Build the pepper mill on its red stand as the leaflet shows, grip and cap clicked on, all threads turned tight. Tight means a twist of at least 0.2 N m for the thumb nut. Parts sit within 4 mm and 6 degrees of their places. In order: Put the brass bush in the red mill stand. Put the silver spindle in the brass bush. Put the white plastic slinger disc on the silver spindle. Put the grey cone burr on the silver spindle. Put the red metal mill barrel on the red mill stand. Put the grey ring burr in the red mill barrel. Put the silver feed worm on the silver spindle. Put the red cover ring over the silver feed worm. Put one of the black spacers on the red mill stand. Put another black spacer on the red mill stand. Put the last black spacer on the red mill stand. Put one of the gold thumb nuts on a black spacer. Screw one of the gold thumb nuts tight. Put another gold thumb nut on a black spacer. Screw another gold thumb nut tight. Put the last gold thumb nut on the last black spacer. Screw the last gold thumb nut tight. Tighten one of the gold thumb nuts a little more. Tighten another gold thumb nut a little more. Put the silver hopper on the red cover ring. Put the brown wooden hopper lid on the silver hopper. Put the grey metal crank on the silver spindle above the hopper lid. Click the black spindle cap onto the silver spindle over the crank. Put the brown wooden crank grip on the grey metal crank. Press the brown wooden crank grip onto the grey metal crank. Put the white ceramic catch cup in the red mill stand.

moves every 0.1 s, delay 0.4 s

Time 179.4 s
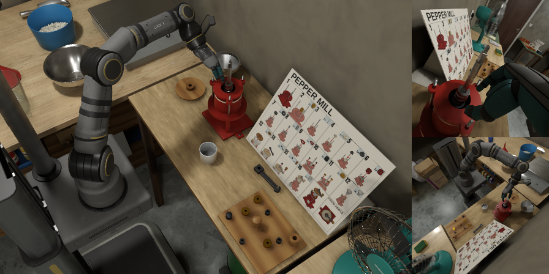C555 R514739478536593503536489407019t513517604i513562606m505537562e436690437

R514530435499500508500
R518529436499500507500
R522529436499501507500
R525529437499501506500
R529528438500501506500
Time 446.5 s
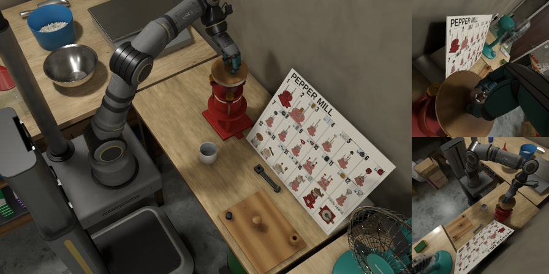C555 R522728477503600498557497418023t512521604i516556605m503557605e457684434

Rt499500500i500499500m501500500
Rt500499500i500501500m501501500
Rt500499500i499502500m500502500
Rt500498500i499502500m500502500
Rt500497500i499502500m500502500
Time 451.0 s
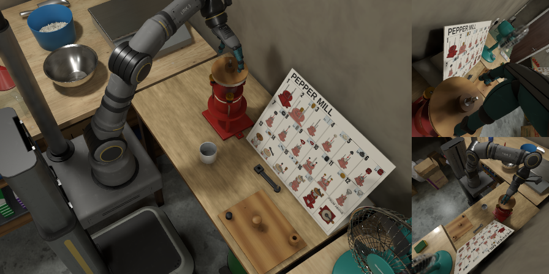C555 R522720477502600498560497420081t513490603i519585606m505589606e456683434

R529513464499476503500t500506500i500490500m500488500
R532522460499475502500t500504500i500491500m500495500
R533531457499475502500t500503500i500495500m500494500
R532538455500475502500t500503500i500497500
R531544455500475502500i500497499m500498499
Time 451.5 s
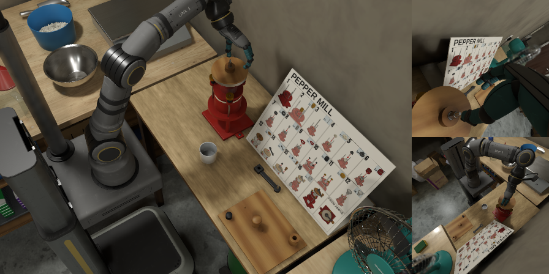C555 R527715471498600498577500436052t513508605i520573606m505573606e453680428

R529548455500475501500t500511498i500493498m500494498
R526552456500475500500t500502500i500499500m500499500
R523555457500475500500t500499500i500502500
R519557459500475500500i500503501m500502501
R515558462500475500500e519506480
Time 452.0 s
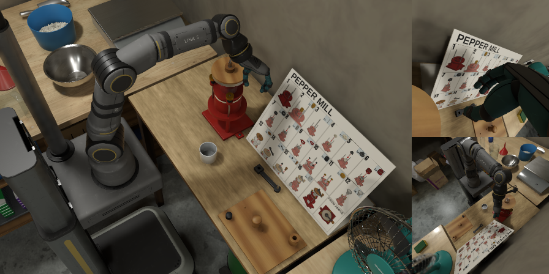C555 R540728453495600496596504471034t513516605i520562606m505562605e449678422

R510558466501475499500
R505558470501475499500
R500557474502475499500
R496555478502475499500
R492551483503476499500
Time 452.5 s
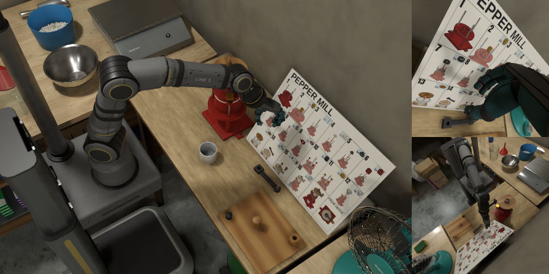C555 R550750436496600494600505506032t513517604i520562605m505561605e453679416

R490545489504477499500
R491537493505480499500
R493528497505483499500
R497518499503489499500
R499509500
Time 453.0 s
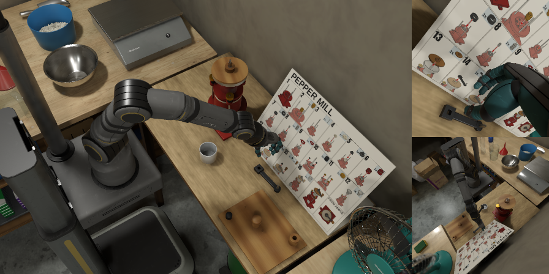C555 R550774426498600495591504540032t513517604i520562606m505561605e462685402

hold
hold
hold
R499509500
R499517500500499500500
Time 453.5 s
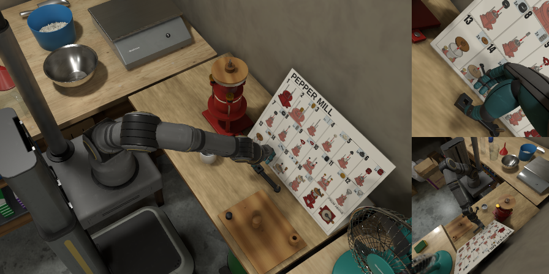C555 R547785424500600500581500559032t513517604i520562606m505561605e466693388

R499521500
R499520500
R499513500
hold
hold
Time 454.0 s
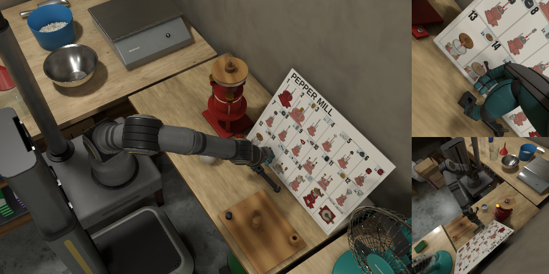C555 R547788424500600500580500560032t513517604i520562606m505561605e467695387

R500502500
Rm501501500
hold
Rt500505500i500494500m500495500
hold
Rm500495500
Rt500504500i500493499m500495500
Rt500504500i500493499m500495500
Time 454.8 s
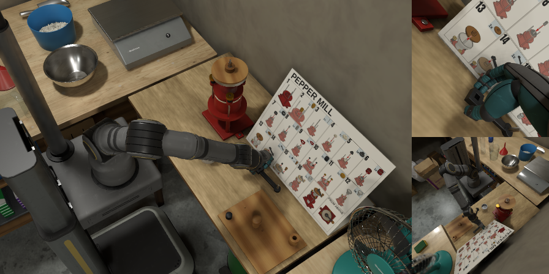C555 R547792424500600500580500560032t513517604i520562606m506562605e469697386

Rt500504500i500493500m500499500
Rt500505499i500498500m500497499
Rt501517495i499493498m499492497
Rt503527489i498487495m499487494
Rt503530487i497485494m499485493
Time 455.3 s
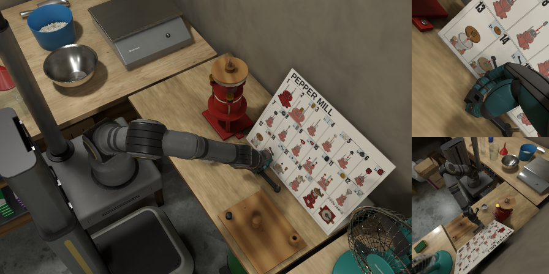C555 R547792424500600500580500560021t513521605i520555605m505555606e469697386

Ri497483494m499484493
hold
Rm500484493
hold
hold
R500498499
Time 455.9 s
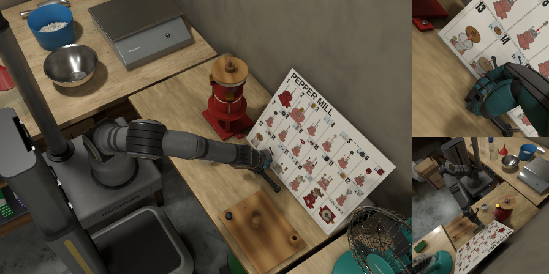C555 R547792424500600500580500560018t513524604i520555605m505555605e469697386

R500495499
R500491500
R500488501499500500500
R501484503498500500500
R501480506496500500500
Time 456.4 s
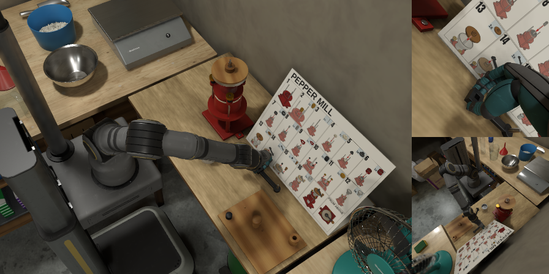C555 R547792424500600500580500560018t513524604i520554605m506554605e469697386

R502473511495500500500
R502467517494499500500
R501459524493498500500
R500452531493497499500
R497447537493497498500
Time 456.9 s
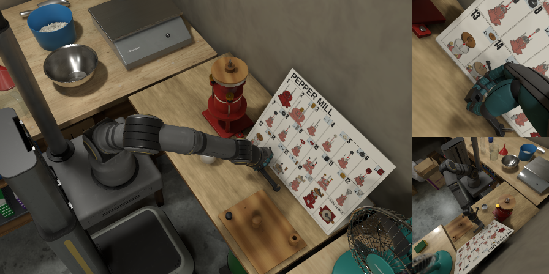C555 R547787425500600498580501560018t513524604i520554605m506554606e467694388

R495444540494496498500
R492443540495495498500
R490443540496495498500
R488442539497494498500
R485443539497494498500
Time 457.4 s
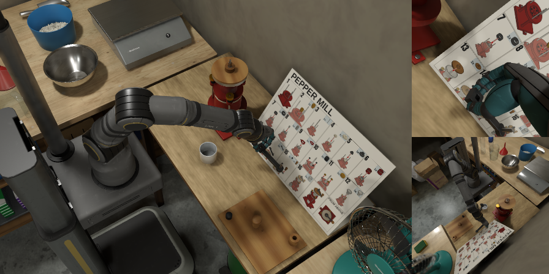C555 R547771434501599489578506562018t513524604i520554605m506554606e462685401

R483443538497494498500
R480443537498494498500
R478443536499493498500
R476443535500493498500
R475445533500493498500
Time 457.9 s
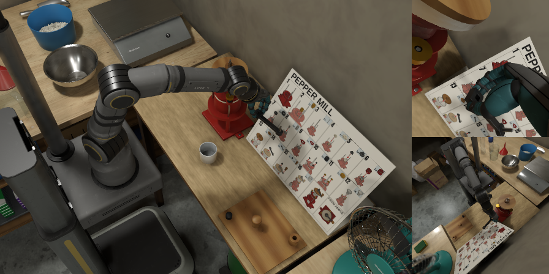C555 R543750449505599484574507566018t513524604i520554605m506554606e452679412

R473447532501493498500
R472453529503492498500
R473462525505492499500
R480481517505494499500
R488499510505496500500
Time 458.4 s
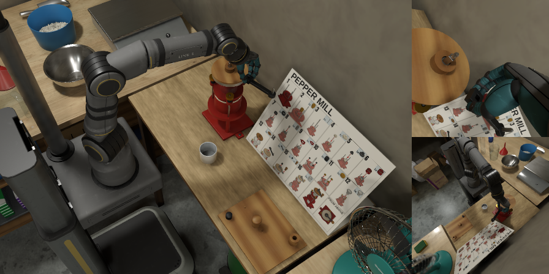C555 R534724465510598483568506573018t513524604i520554605m506554606e443677419

R496507504
R499506500
hold
hold
hold
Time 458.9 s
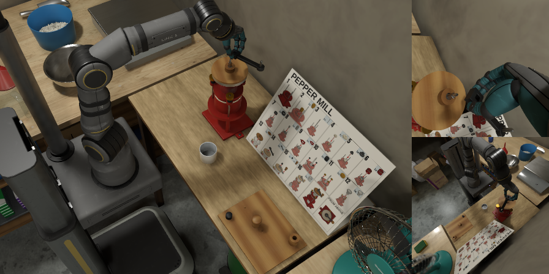C555 R524712474513599489561500580018t513524604i520554605m506554606e435676423

R498502501504502500500e491501508
R496503502507504499500
R494505502510506499500
R493505502510507499500
R495506500509505499500
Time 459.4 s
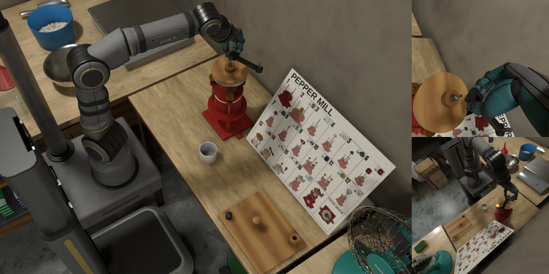C555 R523713475513599491560499580018t513524604i520554605m506554606e434676424

R498506499507503500500
R500507498507501500500
R501507497509501500500
R501507496510500501500
R501507495511500501500
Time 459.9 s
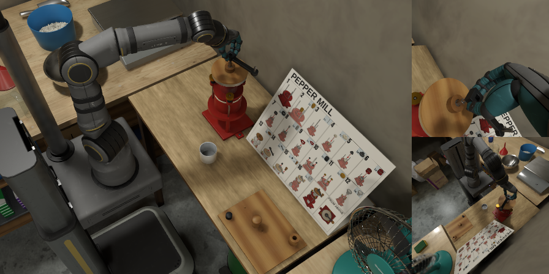C555 R521715476514599502565490575018t513524604i520554605m506554606e426677428

R501506496
R501505496505500500500
R501504498
R501503499500500500500
R501503500498500500500
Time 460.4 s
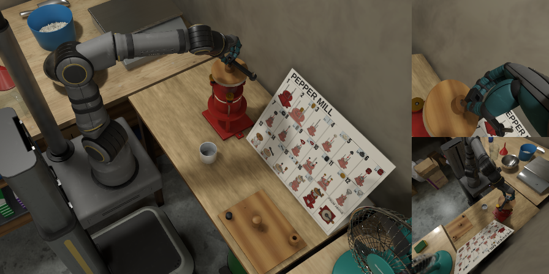C555 R521718475513598512566482573018t513524604i520554605m506554606e424677427

R500502502495500500500
R500502503492500499500
R500501504489500499500
R501500503491500499500t504529488i498484494m498483492
hold
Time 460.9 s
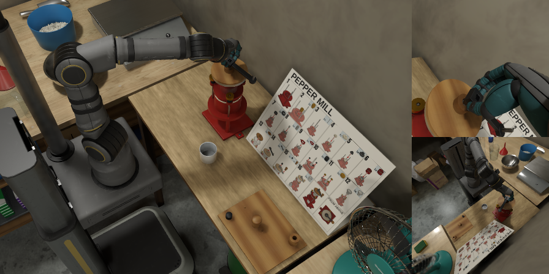C555 R521720475513598518566478572018t513524604i520554605m506554606e424677426

hold
hold
Rm502486493
hold
R500500500498499501500
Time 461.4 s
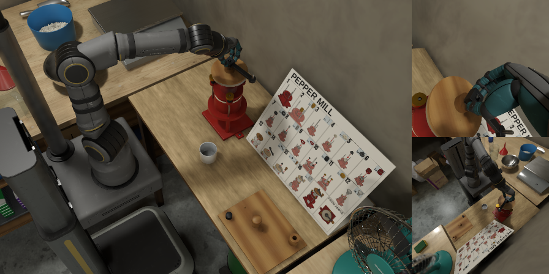C555 R521721476513599507566486574018t513524604i520554605m504554606e425677427

R499500500495496502500
R499501501493493503500
R499501501492492503500t501530487m499485492
R500501501491493503500
R500502501491496502500
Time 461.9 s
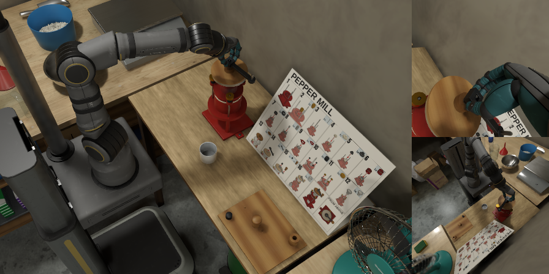C555 R521721476513599506566487574018t514523604i520554605m506553605e425677427

R500503501493498501500
R500504501495499500500
R500504500
R500504500
hold
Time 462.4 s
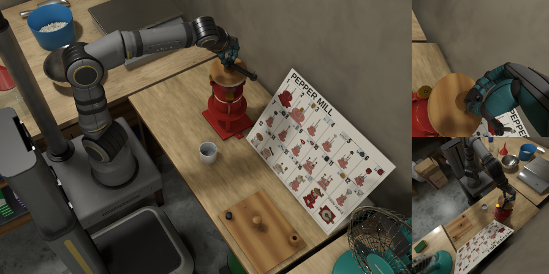C555 R520721476510599496559498580018t512523604i520554605m507554606e431677425

Rt504529488i498485495m497483492
hold
R501500500
hold
hold
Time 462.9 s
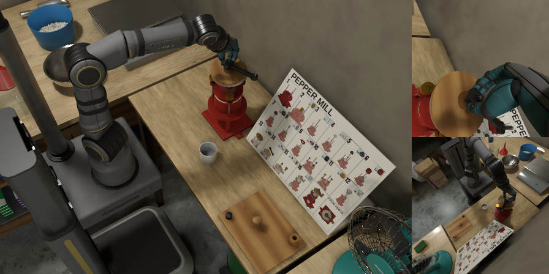C555 R520723476510599492559501581018t512524604i520554605m507554606e431676425

Rt503523492i498489496m501488494
R500500499t501508498i499496499m500496498
Rt500499500i500501500m500501500
Rt500499500m499501500
Rt500499500i500502500m499502500
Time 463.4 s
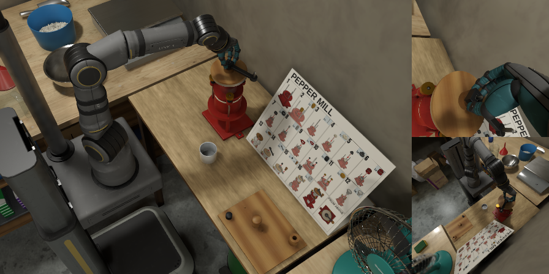C555 R520723476510599492559501581018t512523604i521554605m504554606e432676425

Rt500498500i500502500m499502500
Rt500495500i500505500m500505500
R501500500t500495500i499507500m501506500
Ri499505500m502504500
Ri499502500
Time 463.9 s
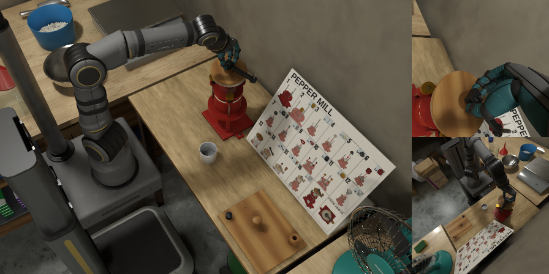C555 R520723476510599492559501581022t512521605i521556606m504556606e431676425

Rt501500500
Rm500500499
R501499500m500500499
R501493500
R501485500
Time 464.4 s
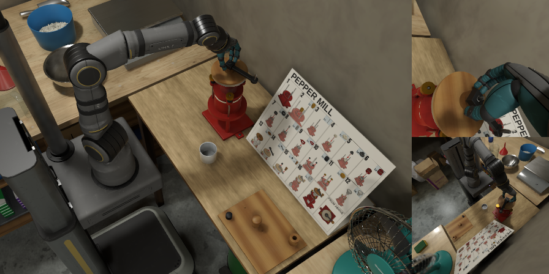C555 R520723476510599492559501581034t512516605i520563606m505562606e432676425

R501477499
R501472499
R500478499
hold
hold
R501498500
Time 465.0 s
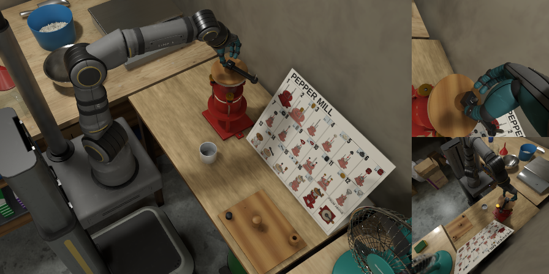C555 R520720476510599492559501581033t513517605i520563606m505562605e432676425

hold
hold
Rt500499500i500501500
Rt500494501i500507501m500504501
Rt500484501i499516501m500513502
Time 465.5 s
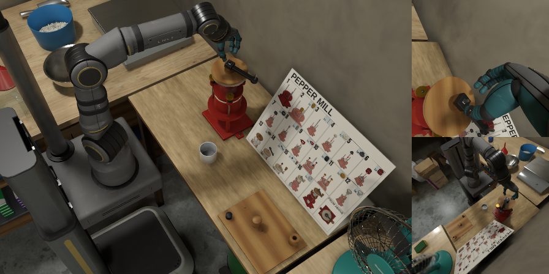C555 R520714476510599492559501581033t513517605i520563606m505562605e432676424

Rt500477499i498523499m499522501
Rt500479498i498517498m498522499
Ri499511497m499515498
hold
hold
Rm500501500
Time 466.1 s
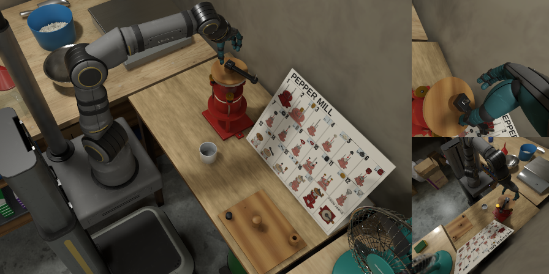C555 R520714476510599492559501581069t513499605i519583606m505579607e432676424

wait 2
R502497490500500501500t500509501i500496500m500494500
R504496479t500515501i500490500m500488500
R505503465500499502500t500514501i500491500m500488500
R505513455t500511500i500494499m500488500
R506523448500499502500t500512500i500493499m500488500
R506529444t500511500i500490500m500488500
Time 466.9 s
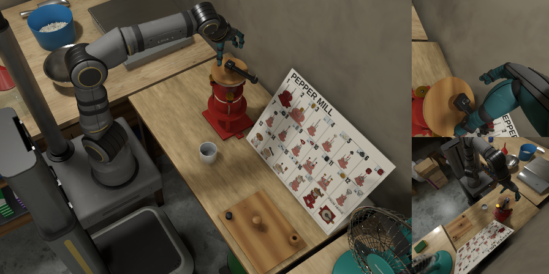C555 R520714475509599492559501581081t513492604i518585606m504588605e432676424

R505533442500500502500t500505500i500490500m500493500
R504535442500500502500t500503500i500496500m500495500e502500499
R504537442t500499500m499500500
R504538443500499501500t500508499i500495499m500497499
R503540444500499501500t500501500i500497500m500498500
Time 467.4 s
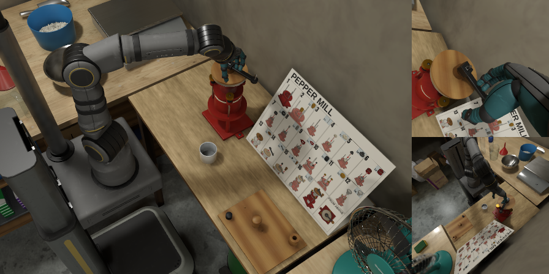C555 R522718460508599492558502582048t513510605i518572606m504570605e430676424

R503541445t500507499i500495500m500497500
R502541445500500502500t500498500i500500501m500499500
R502542446i500501500
R501542447501499502500
R501543447
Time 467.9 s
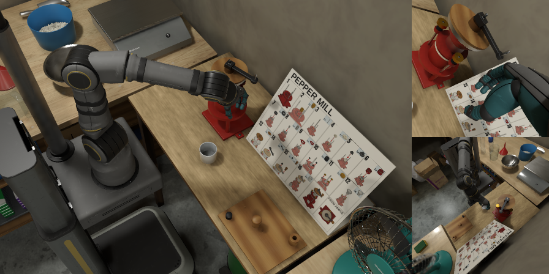C555 R524733437506600493557503582034t513517604i518563605m504564605e432676422

R500544448501499501500
R499544448
R499545448501500501500
R498545449501499501500
R498544452502499502500e524518460
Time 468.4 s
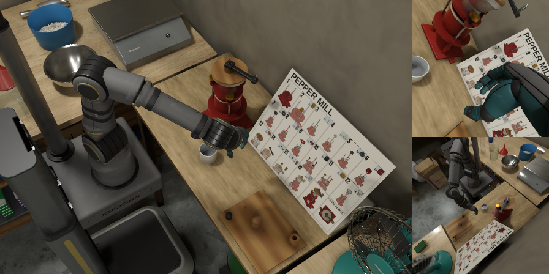C555 R525752412504600494556503583034t513516604i518563605m504562605e441677413

R497542456502499502500
R497537462503499502500
R497531470503499501500
R498520481502499501500
hold
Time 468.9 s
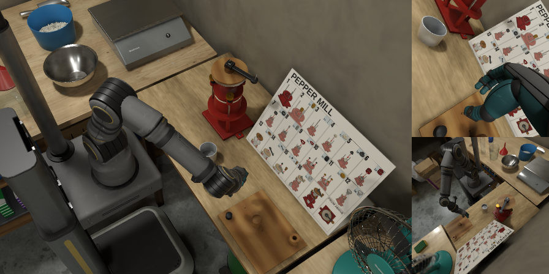C555 R524770391502600496555502583034t513516604i518563605m504562605e452682399

R500504497
R500501499500500500500
hold
hold
R498509503
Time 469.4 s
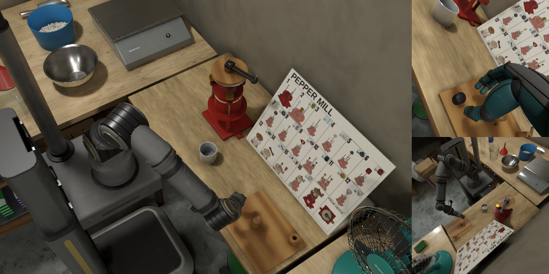C555 R523782380500600500554500584034t513516604i518563605m504562605e458688389

R496517506
R494522507
R494521506
R496514505
hold
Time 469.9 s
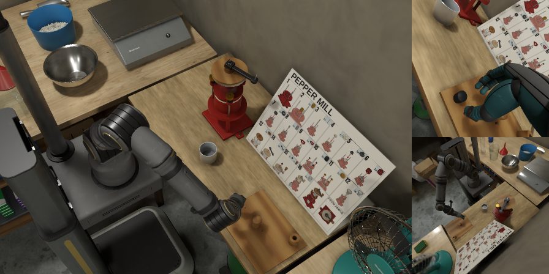C555 R523782380500600500554500584034t513516604i518563605m504562605e458689388

hold
hold
hold
Rt500505500i500495500m500496500
hold
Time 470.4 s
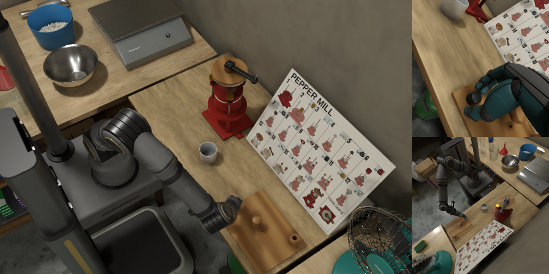C555 R521789382500600500554500584034t513516604i518563605m504562605e459690386

Ri500494500m500496500
Rt500504500i500494500m500496500
Rt500504500i500494500m500496500
Rt500504500i500494500m500496500
Rt500504500i500494500m500496500
Rt500504500i500494500m500496500
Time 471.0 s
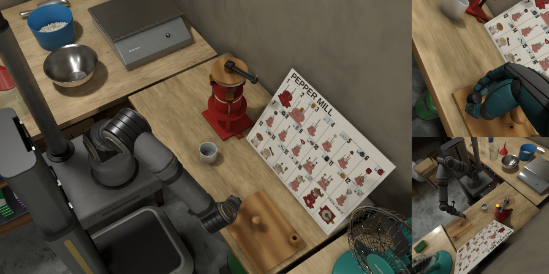C555 R521790382500600500554500584025t513521604i518557606m504558605e459690386

Rt500499500i500499499m500496500
Rm500496500
Rm500496500
Rm500496501
Rm500498500
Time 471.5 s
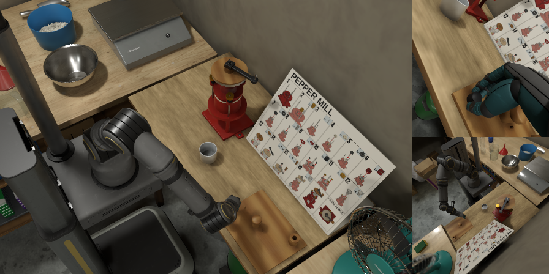C555 R521790382500600500554500584015t513524605i518551606m504552605e459690386

Rt500507498i500498499m500500499
Rt500510498i500496499m500499498
Rt500509498
R500495500i499495499m500497499
R501487501500498500500t501509498i499494498
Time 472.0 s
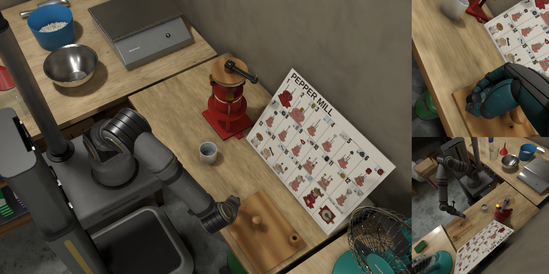C555 R521790382500600500554500584015t513522605i518551605m504548606e459690386

R502476506500495500500i499493498
R505467514500491500500t501510498m500496499
R508460524500488500500m500496498
R511455535500487500500
R512453543500487500500
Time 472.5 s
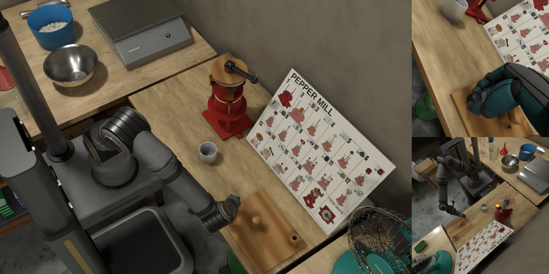C555 R521787382500600500553500585013t512525604i518551605m504549605e459690387

R511452548500487500500t501511497i500493498
R510453551500488500500t501513496i500492497
R509454552500488500500t501514496i500491497m500496498
R508454554500489500500t501514495i499490496m500495498
R506455554500490500500
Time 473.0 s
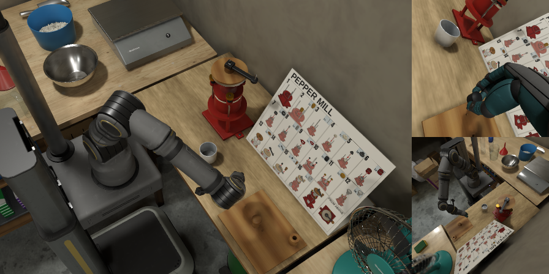C555 R524770394501600500539500592012t512525605i517551605m503548605e456685395

R505455555500491500500
R503456555501491500500
R503456556501491500500t502513496i500492497m501496498
R502457556501492500500t502511497
R501457556500493500500i500493498m501497499
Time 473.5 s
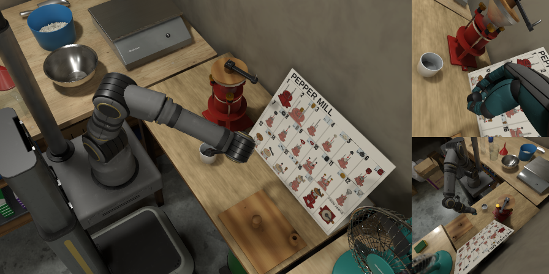C555 R528751415501600499523501597012t512525604i517550605m503548605e452680405

R499458556500493500500t501510498
R498458557500493500500
R497459557501494500500
R496460558501494500500
R495461558501495500500t501511497
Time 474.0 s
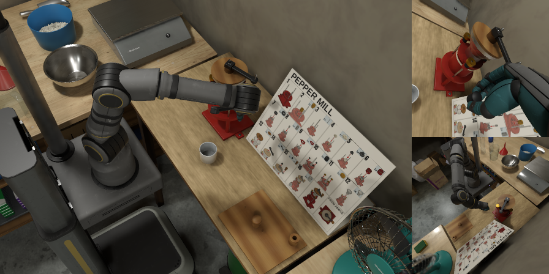C555 R528735436501600500513500599012t513525604i518550605m504548605e450679411

R494464556t501510497
R494470552501498501500t501512496m500496498
R494481542501500501500t501511497
R496497530501502501500t501512497i499492497
R497506517t501510497
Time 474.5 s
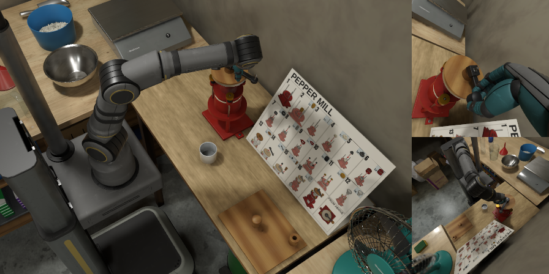C555 R526717461501600500503500600012t513525605i518550605m504548605e453679414

R499507508i500493498m500497499
hold
hold
hold
hold
